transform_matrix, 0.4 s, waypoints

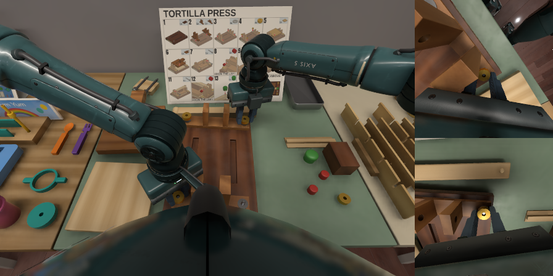R 537 -113 64, -1 0 -100, 22 -98 0, 27. L 293 66 67, -1 0 -100, -59 81 0, 25. Base. Head 0 51. Camera 106 0 503, 63 0 -78, 0 -100 0
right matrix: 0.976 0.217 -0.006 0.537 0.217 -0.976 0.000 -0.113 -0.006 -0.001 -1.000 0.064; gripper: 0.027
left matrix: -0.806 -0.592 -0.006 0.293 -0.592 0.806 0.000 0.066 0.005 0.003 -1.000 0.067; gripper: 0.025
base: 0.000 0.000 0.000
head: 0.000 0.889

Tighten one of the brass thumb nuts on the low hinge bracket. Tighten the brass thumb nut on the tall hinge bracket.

right matrix: 0.739 -0.674 -0.006 0.538 -0.674 -0.738 -0.003 -0.113 -0.002 0.006 -1.000 0.064; gripper: 0.000
left matrix: -0.948 0.319 -0.006 0.293 0.319 0.948 -0.008 0.066 0.003 -0.009 -1.000 0.068; gripper: 0.000
head: 0.002 0.885
